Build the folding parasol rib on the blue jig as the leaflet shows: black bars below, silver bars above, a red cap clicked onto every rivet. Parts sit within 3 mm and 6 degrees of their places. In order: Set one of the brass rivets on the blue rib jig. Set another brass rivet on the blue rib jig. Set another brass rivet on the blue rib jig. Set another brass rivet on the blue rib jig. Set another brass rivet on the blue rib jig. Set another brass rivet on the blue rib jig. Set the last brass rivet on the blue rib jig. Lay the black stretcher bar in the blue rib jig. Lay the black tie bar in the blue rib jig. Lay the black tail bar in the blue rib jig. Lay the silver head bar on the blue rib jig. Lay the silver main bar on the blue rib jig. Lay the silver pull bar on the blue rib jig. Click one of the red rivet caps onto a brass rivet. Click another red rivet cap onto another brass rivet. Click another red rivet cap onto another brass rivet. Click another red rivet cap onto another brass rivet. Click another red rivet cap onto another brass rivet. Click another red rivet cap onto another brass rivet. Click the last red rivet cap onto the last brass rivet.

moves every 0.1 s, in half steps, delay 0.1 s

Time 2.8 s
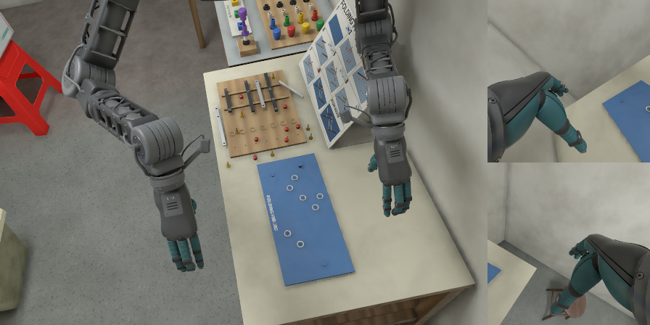C555 R456680331500600499517500401096t515488623i521606624m504606625r487607622e392651422 L559698364501600500483500599096t515512623i521394624m504394625r487393622e570676474

hold
Rm500498500
Ri498500500m500481499r500489501
Ri496500500m500456485r500458494
Ri495500500m502445462r502437467
Rm502458456r503449447
Ri498500500m502482469r502477457
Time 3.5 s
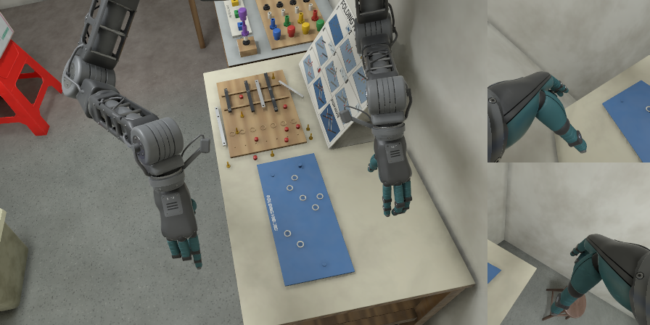C555 R456680331500600499517499401076t515488623i517605624m505553600r488551603e392651422 L559698364501600500483501599096t515512623i521394624m504394625r487393622e570676474

Rr501496479
Rm500499494r500499493
Rt500501500i500499500m500500495r500500495
R502506507t500512501i500489501 L498500499
R503516518t500514501i500488501 L497498497e513498498
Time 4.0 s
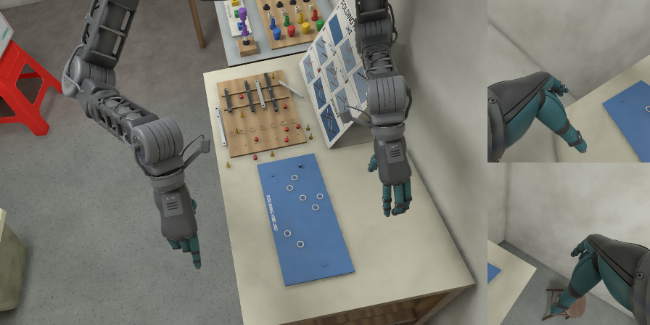C555 R456680332500600499517499401070t515489623i516604624m506544575r490540567e392651422 L559698364501600500483501599096t515512623i521394624m504394625r487393622e570676474

R507530532500498500500t500515501i500485501 L493494496497500500500e520496496
R509542545500496500500t500513500i500486500 L488492495496500499500e518496497
R512552557500494500500t500513500i500487500 L482488493493500499500e507498495
R512560566500494500500t500513500i500488500 L477486491491500498500e508496494
R513564571500492500500t500512500i500488500 L472482487490500499500e515494489
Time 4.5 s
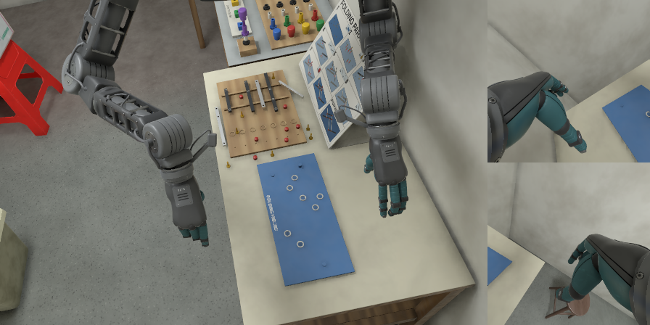C555 R458690343500600499520499402036t515511624i516581625m506544574r490540566e389654429 L556696362501600495483505598096t515512623i521394624m504394625r487393622e574676473

R514564573500490500500t500510500i500488500 L468478486488500498500e510494488
R515558575500490500500t500509500i500488500 L462474486486500498500
R515554578501488498500t500509500i500490500 L459472486486500498500
R517548582501486498500t500509500i499495500 L456470486486500498500e489500488
R518542584500484500500t500504500i500497500 L454466487484500497500e504496483
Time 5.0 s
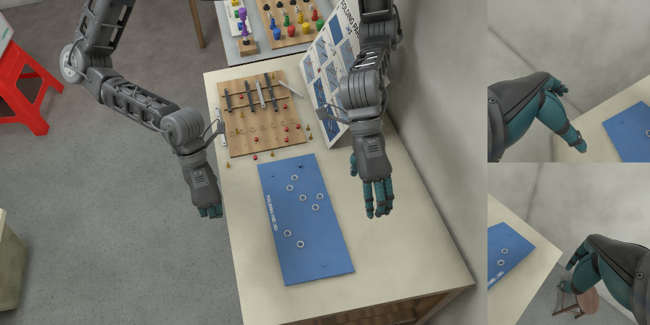C555 R462706363500600499530499404012t515527625i516564626m506544574r490540566e383656442 L546689358503599484483516597096t515512623i521394624m504394625r487393622e573675470

R518538586500482500500 L457466489484500497500e504496483
R519532589500482500500t500506498i501492498m500500499r500500499 L457466492484500497500e499496483
R517524591500482500500t500500499i500499500m501500500 L454464492484500497500e505492478
R519520592501480498500t500506498i500494498m500500499 L456462494484500497500e501494477
R520514593501478498500t501510498i502491497m500500497r500500497 L457462495486500498500e490498484
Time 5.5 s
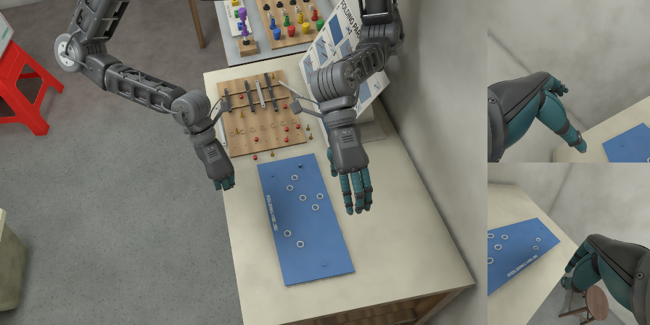C555 R467715387500600499545499411004t515532623i516559625m507544574r490540566e378655454 L534679355507595469484531594096t515512623i521394624m504394625r487393622e574673465

R519508595502478501500t501513497i502488496 L453462497484502500500e498492477
R519504595502478501500i501492497m500500497r500500497 L454460498484502497500e502490473
R520500593501478498500t499492502i498510503m500500502r500500503 L457460501484500497500e496492473
R517500594500478500500 L453458502486500498500e499488467
R519500595500480500500m500500503 L452458504486500498500e501484464
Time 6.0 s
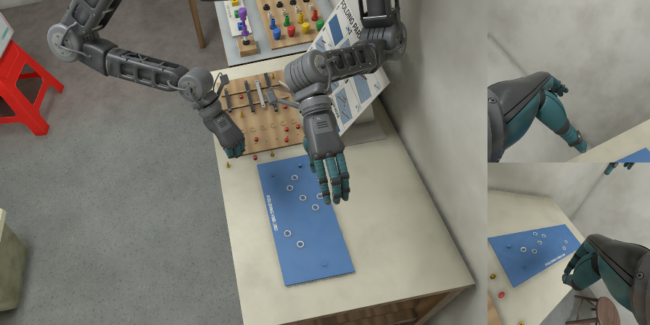C555 R472716413500600500563500422000t515537623i516555624m506544572r490540564e373651462 L522668354508589456485545588096t515512623i521394624m504394625r487393622e573672459

R523500593501480498500m500500502 L456456505484500497500e504480459
R519500595503480500500 L454456508484500497500e494484466
R517500594502480501500 L454454508484500497500e478492476
R519502595500482500500 L453454509486500498500e469496481
R519506592500484500500 L453454512486500498500
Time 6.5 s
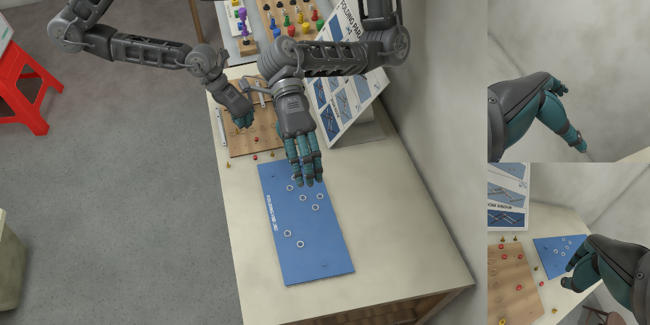C555 R477716439500600500576500435006t515532624i516561625m506544575r490540566e371649471 L509656355511582443487558581096t515512623i521394624m504394625r487393622e571668450

R518506586500486500500 L454450514484500497500
R517508572500488500500 L453450515484500497500
R513510559501490498500 L452450517484500497500
R508512543501490498500 L452450519486500498500
R505512531500490500500 L451450521486502498500
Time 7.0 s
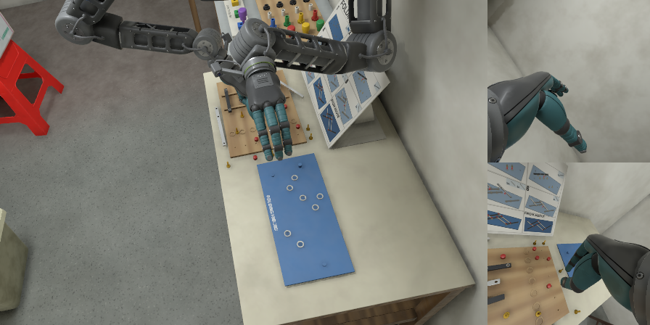C555 R481719459500600500583500445006t515532624i516561625m506544575r490540566e372649480 L496642359513572432488569571096t515512623i521394624m504394625r487393622e562667445

R505512522500492500500 L452450522484502497500e470486477
R504512514 L454448524484500497500e480472459
R502512507500496500500 L452448525486500498500e487458444
R502510504 L455452525486500498500e488450440
L462458523488500498500e489450446
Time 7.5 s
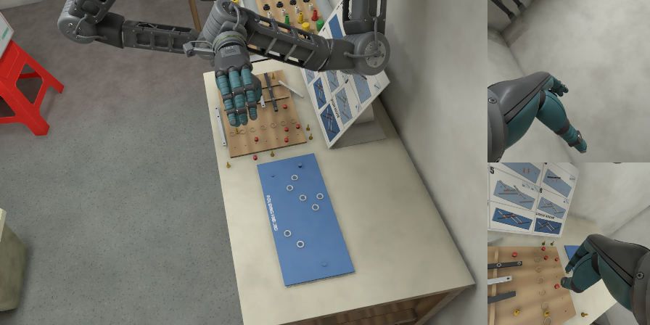C555 R482722464500600500586500450006t515532624i516561625m506544575r490540566e373649482 L483628365514562422490579561096t515512623i521394624m504394625r487393622e555660436

R499504502 L468464520491500498500e488454456
R500502500 L473470516493500499500e490458463
L477478515493500499500e492462467
L485484511e496468473
L489488507498502499500e498474480
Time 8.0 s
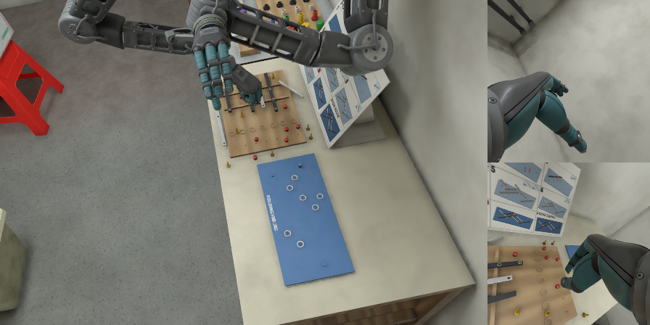C555 R482723464500600500586500450006t515532624i516561625m506544575r490540566e373650482 L476619369515554417491584554096t515512623i521394624m504394625r487393622e552648424

L495494503e500484487
L499498502500500500500
hold
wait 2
B502500505
B506500516
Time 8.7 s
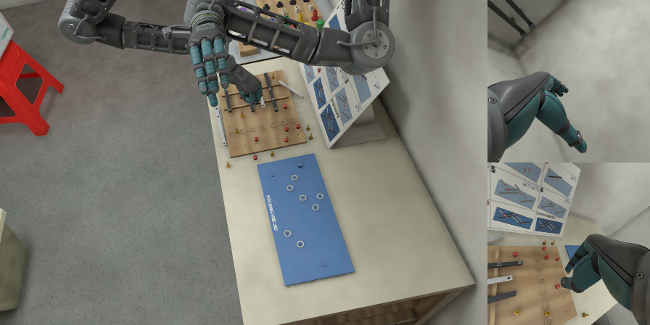C555 R482723464500600500586500450006t515532624i516561625m506544575r490540566e373650481 L475618370515554417492584554096t515512623i521394624m504394625r487393622e551645421

B512500532
B519500547
B524499558
B526497566
B527496570
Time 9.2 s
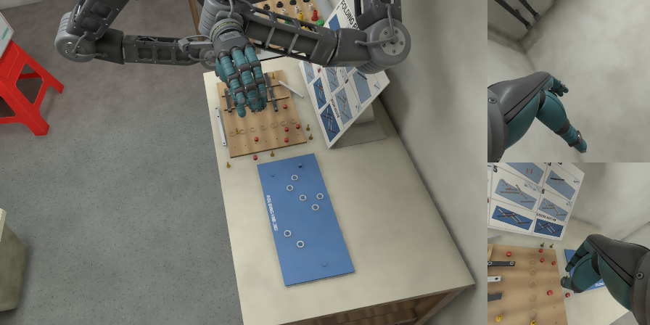C555 R487723455500600500592500461006t515532624i516561625m506544575r490540566e376650458 L492618361525554420485584552096t515512623i521394624m504394625r487393622e561645422

L500500500 B527495570
B525494565
B522494557
B517494546
B511495532
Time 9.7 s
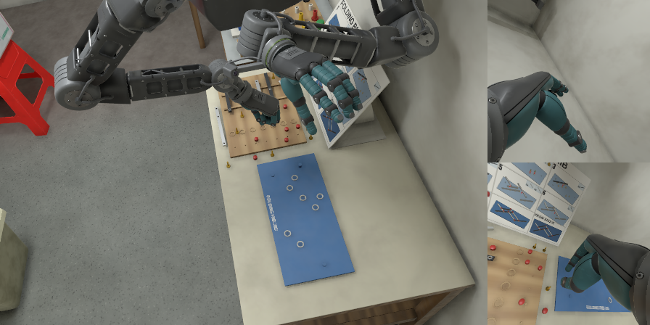C555 R495723440500600500599500485006t515532624i516561625m506544575r490540566e388650416 L524618350544554429472584547096t515512623i521394624m504394625r487393622e576645426

B505498515
hold
hold
hold
hold
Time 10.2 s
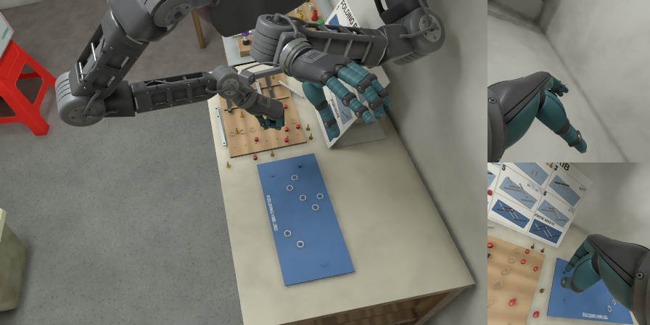C555 R497723437500600500600500491006t515532624i516561625m506544575r490540566e391650406 L531618348548554431470584545096t515512623i521394624m504394625r487393622e578645428

hold
hold
R500502500 L500502500
R500512500e500512500 L500512500e500512500
R500528500e500530500 L500530500e500530500
R500544500e500542500 L500544500e500544500
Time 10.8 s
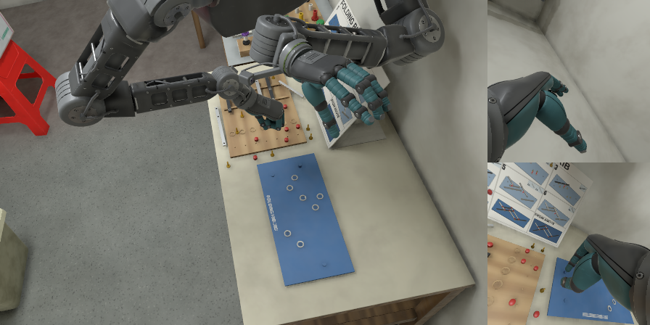C555 R497724437500600500600500491006t515532624i516561625m506544575r490540566e391651406 L531619348548554431470584545096t515512623i521394624m504394625r487393622e578646428

R500550500e502546501 L500550500e500546503
R500550500e502544501 L500550500e500546503
R500544500e500542500 L500546500e502544501
R500536500e498540499 L500536500e500540497
R500524500e498534499 L500522500e500530494
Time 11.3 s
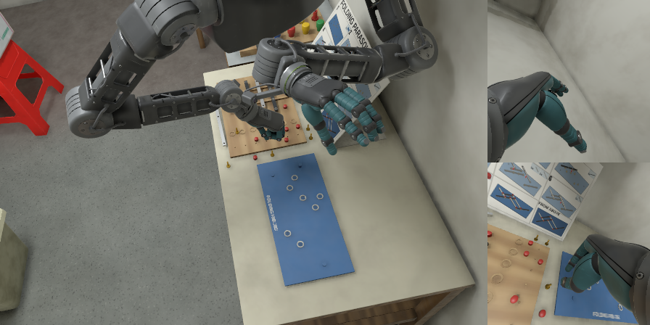C555 R497736437500600500600500491006t515532624i516561625m506544575r490540566e392662406 L531632348548554431469584545096t515512623i521394624m504394625r487393622e578658428

hold
R500500500
hold
hold
hold
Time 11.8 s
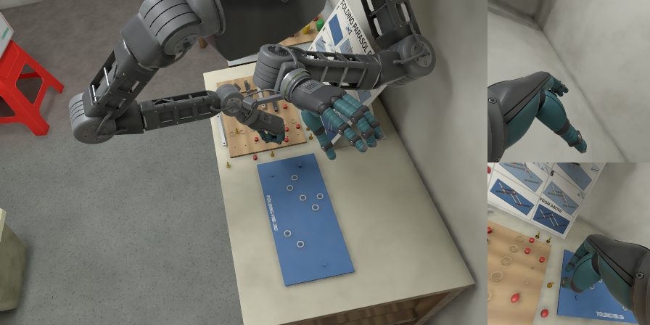C555 R497739437500600500600500491006t515532624i516561625m506544575r490540566e391667406 L531635348548554431470584545096t515512623i521394624m504394625r487393622e578661428

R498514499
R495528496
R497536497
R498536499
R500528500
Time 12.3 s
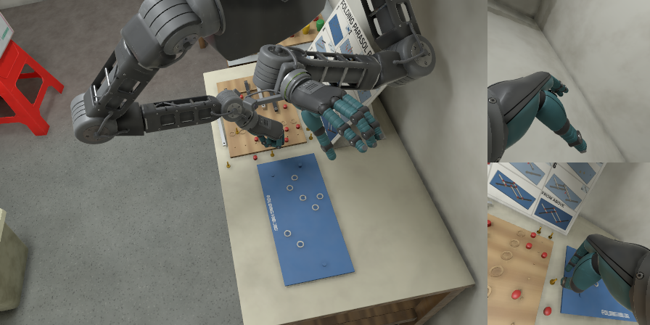C555 R497745436500600500600500491006t515532624i516561625m506544575r490540566e392667407 L531635348548554431470584545096t515512623i521394624m504394625r487393622e578661428

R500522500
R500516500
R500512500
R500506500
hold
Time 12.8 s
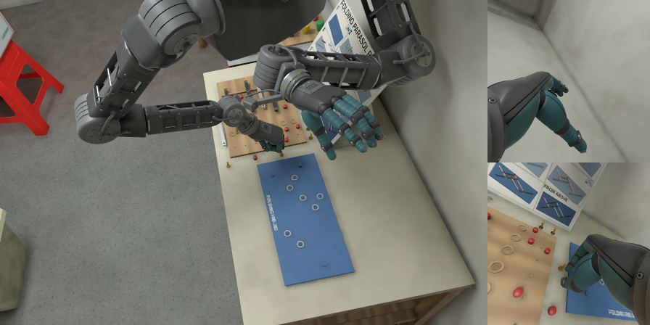C555 R497750436500600500600500491006t515532624i516561625m506544575r490540566e393669408 L531635348548554431470584545096t515512623i521394624m504394625r487393622e578661428

hold
R500482500
R504468501
R523470498
R539484497500502500500
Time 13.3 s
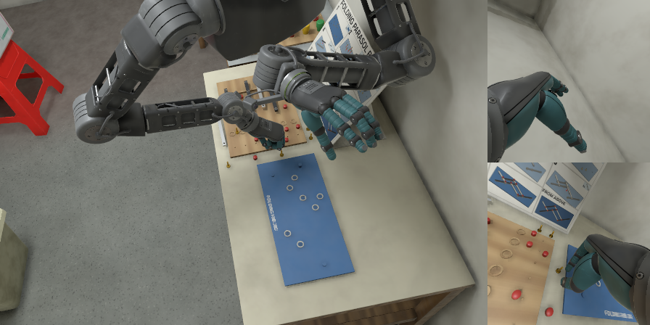C555 R497746436500600500600500491006t515532624i516561625m506544575r490540566e392668407 L531635348548554431470584545096t515512623i521394624m504394625r487393622e578661428

R538502496
R523516498
R508522499
R504520501
R502514501
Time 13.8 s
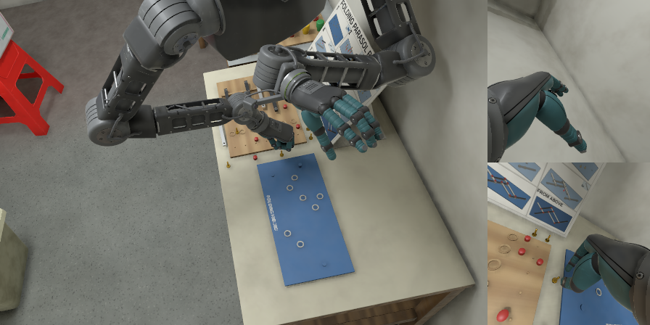C555 R504748436500600500600500490006t515532624i516561625m506544575r490540566e397673409 L531635348548554431470584545096t515512623i521394624m504394625r487393622e578661428

R500510500
hold
hold
R500500500
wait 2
R500506503
R500514506
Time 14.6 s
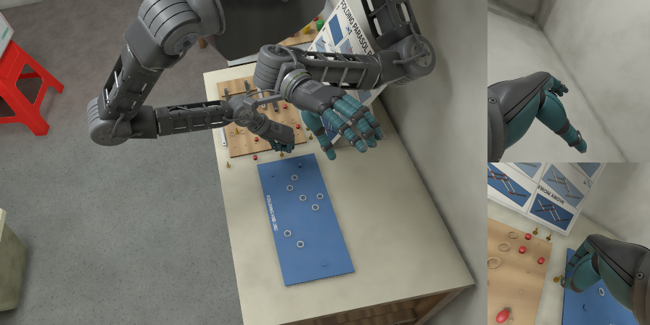C555 R504750436500600500600500490006t515532624i516561625m506544575r490540566e398674410 L531635348548554431470584545096t515512623i521394624m504394625r487393622e578661428

R500518506
R500520503
R500516500
R501510498
R500506500
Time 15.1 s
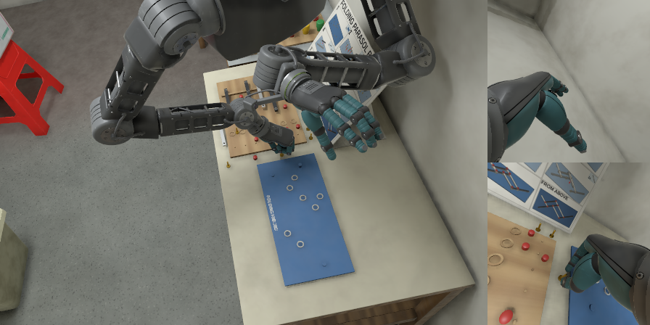C555 R504754436500600500600500490006t515532624i516561625m506544575r490540566e399675411 L531635348548554431470584545096t515512623i521394624m504394625r487393622e578661428

hold
hold
Rt500504500i500495500
hold
Rt500504500i501495500
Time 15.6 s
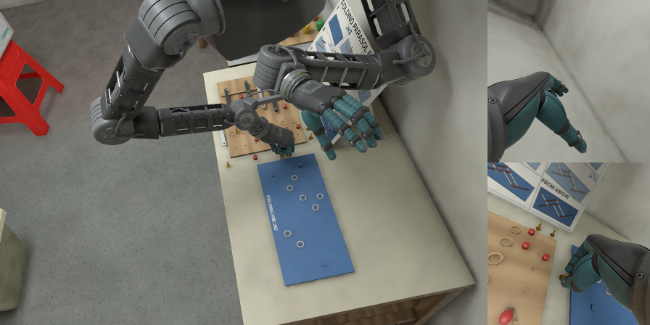C555 R504755436500600500600500490003t515533624i516559626m506544575r490540566e399675411 L531635348548554431470584545096t515512623i521394624m504394625r487393622e578661428

Rt500504500i501495500
Ri501495500
Rt500503500i501495499
Rt500501500i500497499m500500499
Rt500503499i500497499m500500497r500500498
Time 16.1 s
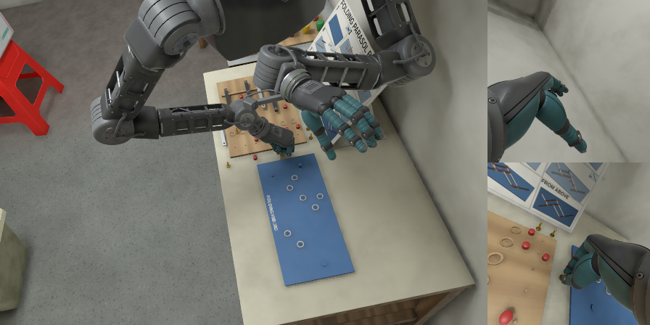C555 R504755436500600500600500490000t515536625i517553626m506544575r490540566e399675411 L531635348548554431470584545096t515512623i521394624m504394625r487393622e578661428

R500498500t500505499i500496499r500500497
R500492500m500500497
R500484500t501504499m500500498r500501498
R500474500
R500468500e495492488
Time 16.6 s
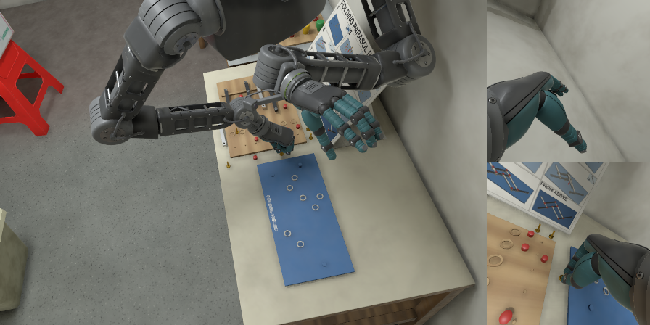C555 R504753436500600500600500490000t515537625i516554626m506544571r490541563e399675411 L531635348548554431470584545096t515512623i521394624m504394625r487393622e578661428

R500464500
R501466498
R500476500
R500486500
R500492500
